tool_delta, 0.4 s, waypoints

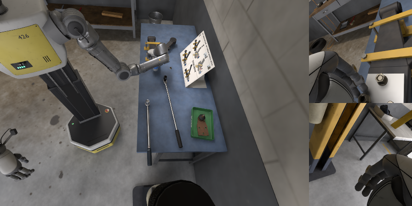R -578 831 88, 0 100 0, 60 0 -80, 43, tips 14 21 134, 25 81 135, 7 80 136, -11 81 131. L 45 928 963, 0 100 0, 64 0 -76, 23, tips 15 -31 134, 26 -71 135, 7 -70 135, -11 -43 72. Base. Camera 1025, 6 87 50, 100 -7 0

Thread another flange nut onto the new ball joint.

R499500500500500500501t500499500m500500500r500500500 L500500499500500501491t501495500i500504500m500505500r500500500
